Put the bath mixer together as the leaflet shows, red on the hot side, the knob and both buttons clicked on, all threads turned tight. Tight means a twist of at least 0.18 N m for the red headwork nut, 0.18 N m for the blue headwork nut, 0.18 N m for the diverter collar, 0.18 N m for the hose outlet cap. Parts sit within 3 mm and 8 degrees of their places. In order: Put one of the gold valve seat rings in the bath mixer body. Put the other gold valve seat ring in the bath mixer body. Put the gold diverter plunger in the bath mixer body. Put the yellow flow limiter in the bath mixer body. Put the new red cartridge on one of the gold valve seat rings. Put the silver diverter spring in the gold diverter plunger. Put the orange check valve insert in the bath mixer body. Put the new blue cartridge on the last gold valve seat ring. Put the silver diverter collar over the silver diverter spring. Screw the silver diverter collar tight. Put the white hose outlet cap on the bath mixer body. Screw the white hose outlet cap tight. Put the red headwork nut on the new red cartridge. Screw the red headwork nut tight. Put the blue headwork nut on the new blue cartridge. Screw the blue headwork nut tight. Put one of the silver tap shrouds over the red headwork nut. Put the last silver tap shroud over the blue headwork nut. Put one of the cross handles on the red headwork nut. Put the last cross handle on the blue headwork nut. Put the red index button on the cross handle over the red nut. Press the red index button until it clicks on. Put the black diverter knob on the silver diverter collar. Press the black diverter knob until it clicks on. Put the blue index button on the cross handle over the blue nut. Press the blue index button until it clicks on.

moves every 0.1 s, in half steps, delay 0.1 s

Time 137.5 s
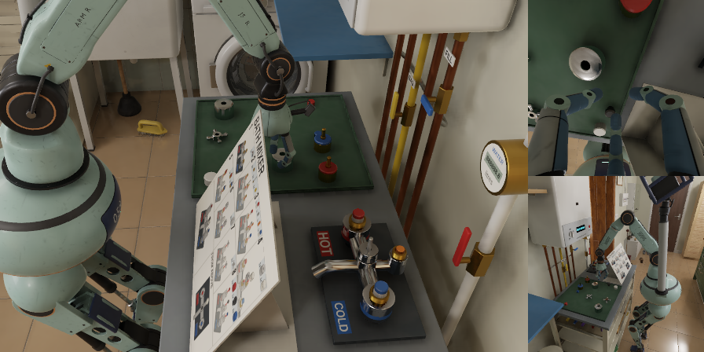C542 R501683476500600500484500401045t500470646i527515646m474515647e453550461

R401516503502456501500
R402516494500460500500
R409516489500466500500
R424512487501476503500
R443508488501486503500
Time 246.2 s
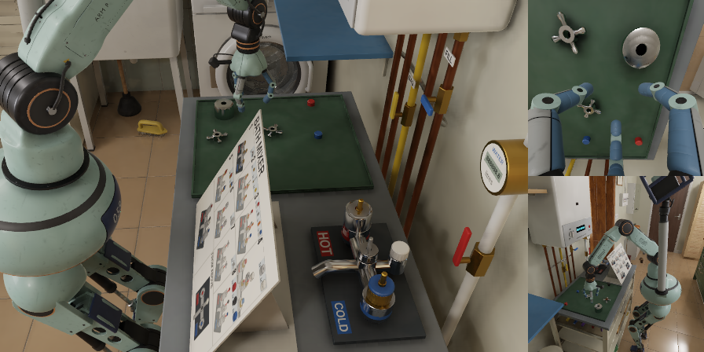C542 R487684541501600500545500590074t500455646i539522646m461523646e449561493

R420504532
R440504520
R466504511
hold
R500500500
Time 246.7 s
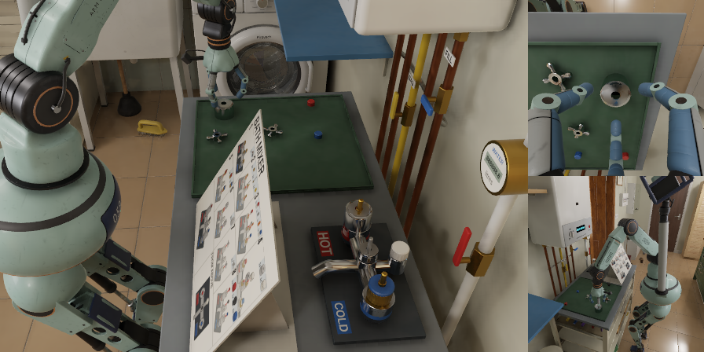C542 R471685548501600500545499590074t500455646i539522646m461523646e441558498

R500500500500500500500
R500500500
hold
R501504498t500505500i496497500m504497500
R500522500
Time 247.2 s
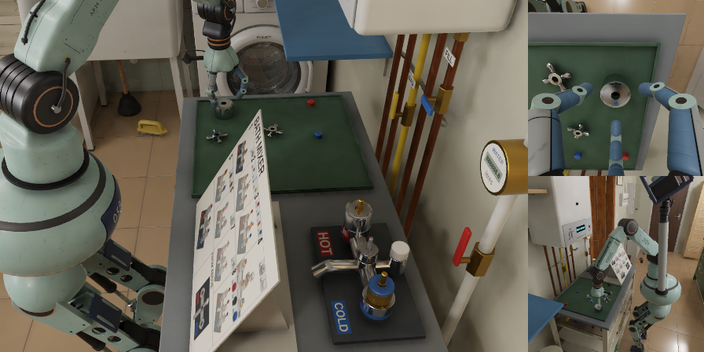C542 R471685548501600500545499590072t500456647i538522647m462522646e441558498

R498540499t500505500i496498500m504497500
R498540499t500505500i496498500m504498500
R500530500t500505500i496498500m504498500
R500516500500500500500t500505500i496498500m504498500
R501506498t500505500i496498500m504498500
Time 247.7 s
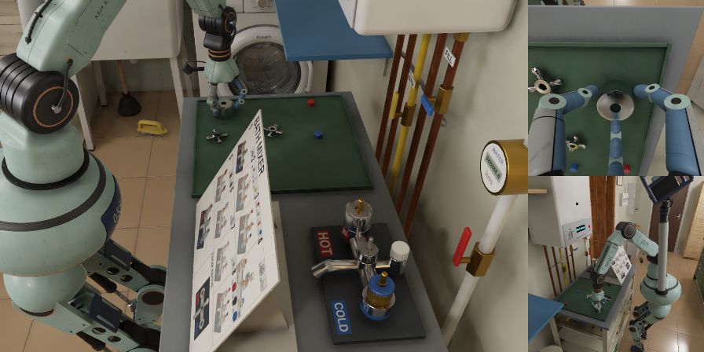C542 R471693548500600500545500590058t500464647i533519647m467519647e443563501

Rt500505500i496498500m504498500
R500502500t500499500i496497500m499500500
Rt500501500i499499500m501499500
Rt500506498i493496498m508495498
R500496500t500512496i488493495m515492495
R504480501t500515495i484491493m518490493
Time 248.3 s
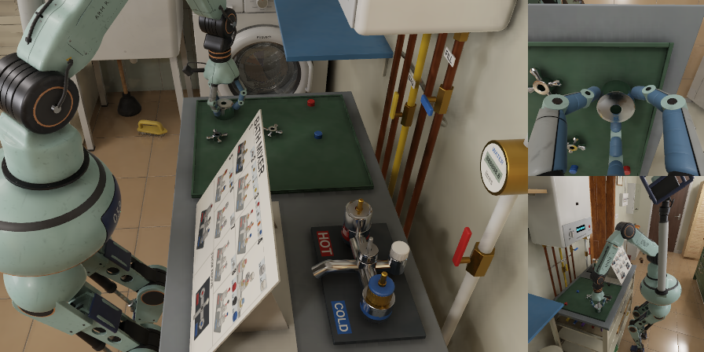C542 R471694547500600500545500590051t500467646i529517647m470517647e444564501

R514462500i484491494m517490494
R544462499
R577470497
R596482488
R600492474
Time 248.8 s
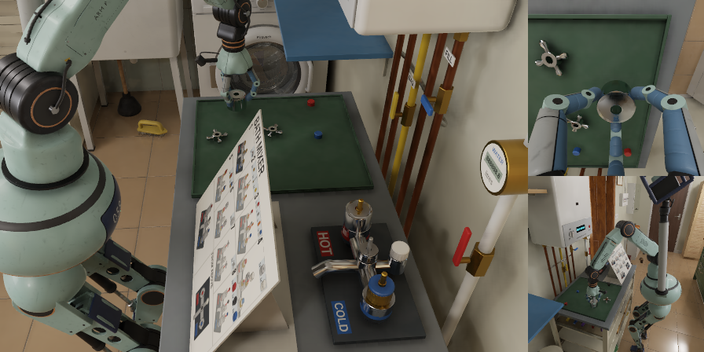C542 R486686546500600500544500590050t500468646i528516646m470517646e447563497

R595494456
R589494440500500500500
R579494426
R568494418
R556494410
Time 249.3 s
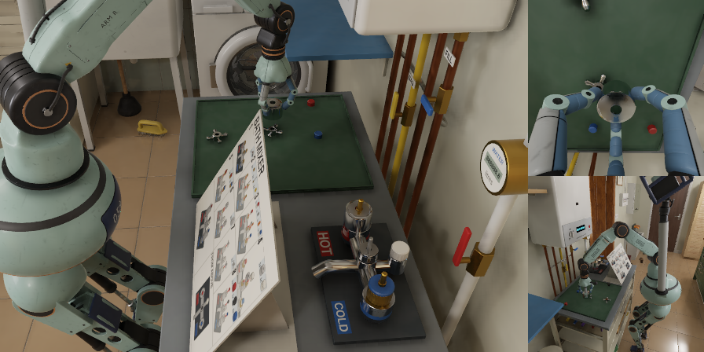C542 R507684531499600500545500590050t500468646i528516646m470517646e456566490

R549494403
R541494400
R537494397
R529494397
R526494394
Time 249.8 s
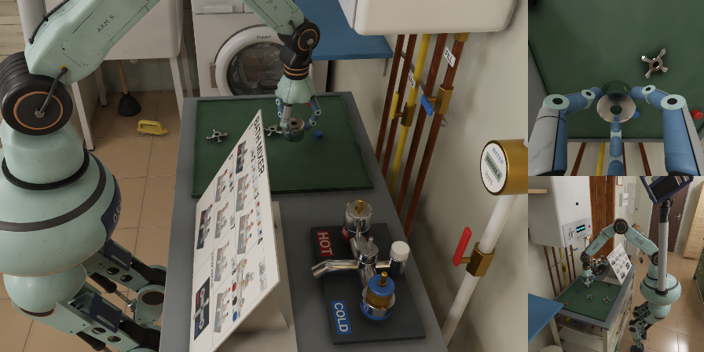C542 R520683501500600500545500590050t500468646i528516646m470517646e462563473

R523494395
R520494393
R518494391
R518494391
R517494393
